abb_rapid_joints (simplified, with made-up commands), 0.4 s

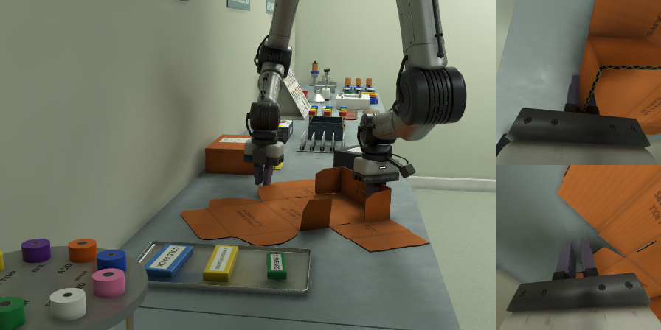R joints -4 35 -64 106 10 -75 16, 164 -165 34, 0 -5 -100, -77 64 -4, 13. L joints 4 28 -106 104 -4 -76 16, -26 86 30, 1 0 -100, 100 1 1, 3. Torso joints 599. Base. Camera 695 1258 432, -32 -92 -23, -95 32 0
T_ROB_R: MoveAbsJ [-4.0,35.1,-64.3,105.7,9.9,-74.8,15.6], v10, fine, tool0;
T_ROB_R: g_MoveTo 12.7;
T_ROB_L: MoveAbsJ [3.9,28.1,-106.1,103.8,-4.1,-75.7,15.8], v10, fine, tool0;
T_ROB_L: g_MoveTo 2.6;
Set_torso [599.5];
Set_base [0.0,0.0,0.0];

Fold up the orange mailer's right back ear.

T_ROB_R: MoveAbsJ [-4.3,36.4,-63.9,111.6,13.5,-72.6,14.1], v100, fine, tool0;
T_ROB_R: g_MoveTo 14.0;
T_ROB_L: MoveAbsJ [4.0,27.8,-106.2,102.1,-3.7,-74.3,15.3], v20, fine, tool0;
T_ROB_L: g_MoveTo 0.5;
Set_torso [598.4];
Set_base [0.1,0.0,0.0];
